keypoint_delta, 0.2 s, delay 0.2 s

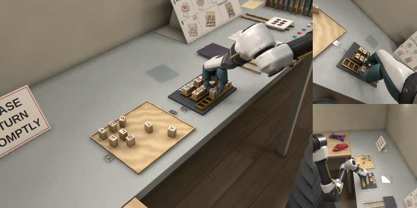R 158 562 806, 0 100 0, -71 0 70, 6, tips 16 32 124, 16 62 126, 7 45 62, -10 43 56, -22 42 51. Base. Camera 604, -2 60 80, 100 3 0

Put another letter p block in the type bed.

R500504501496499503505499494t501510497i501490497m500500500r500499500l500500500 B500500500
